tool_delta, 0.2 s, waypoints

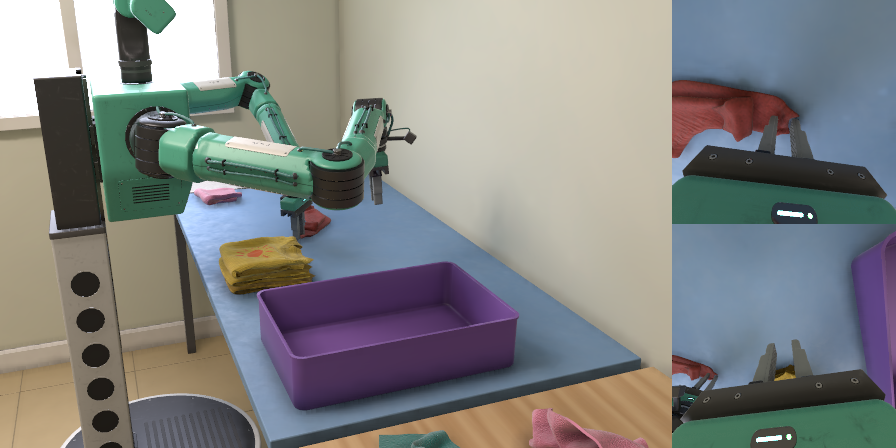R 91 530 1643, 7 100 3, 16 2 -99, 23. L -121 727 1928, 3 100 8, -42 8 -90, 19. Base. Camera 740, -1 34 94, 100 2 0

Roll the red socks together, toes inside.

R500499500500500501500 L500493502510500500487 B500500500
